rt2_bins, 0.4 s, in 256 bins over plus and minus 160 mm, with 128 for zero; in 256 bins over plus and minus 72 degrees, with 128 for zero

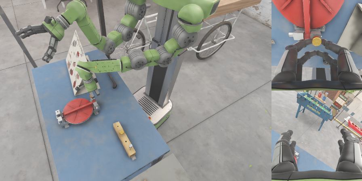R 754 -156 1318, 93 -3 -36, 15 -88 46, 126, tips 18 -74 147, 18 74 147, -18 74 147, -18 -74 147. L 582 -67 898, -7 2 -100, -22 -98 0, 19, tips 18 17 146, 18 -18 146, -18 -6 141, -18 5 141. Base. Camera 858 557 1768, -45 -41 -79, -71 70 4

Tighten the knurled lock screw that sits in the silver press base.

0 128 128 128 128 128 128 0 128 128 128 128 128 128 128 128 128 128 128 128 130 134 128 127 128 87 248 127 124 125 128 134 124 128 133 126 128 123 126 128 128 128
